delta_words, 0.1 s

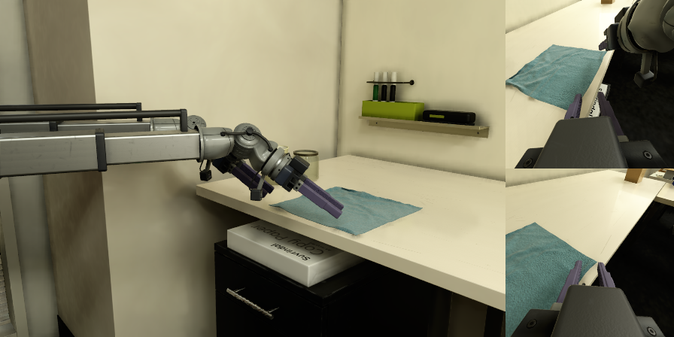R 172 278 858, 79 57 -22, -27 0 -96, 30. L 29 276 999, 75 56 -35, -43 0 -91, 30. Camera 1068, 0 22 98, 100 0 0

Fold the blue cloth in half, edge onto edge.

R left 2 down 4 near 2 cw 1 tipleft 1 L right 21 down 5 near 7 tipaway 1 cw 3 tipleft 1
